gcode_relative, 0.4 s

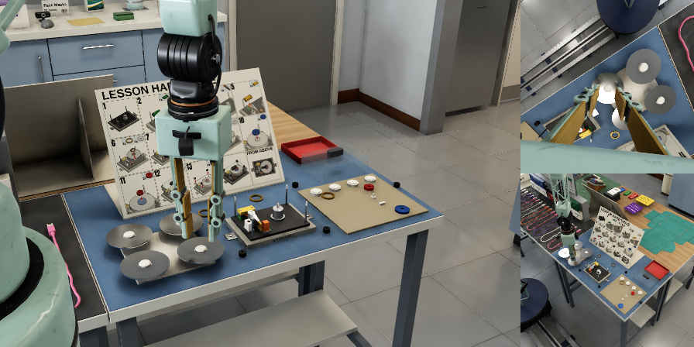R 553 187 78, 1 0 -100, -45 90 -1, 41. Base. Camera -110 -517 665, 69 57 -44, 64 -77 0

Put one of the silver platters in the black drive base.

G91 G1 X-1.0 Y-0.4 Z-3.2
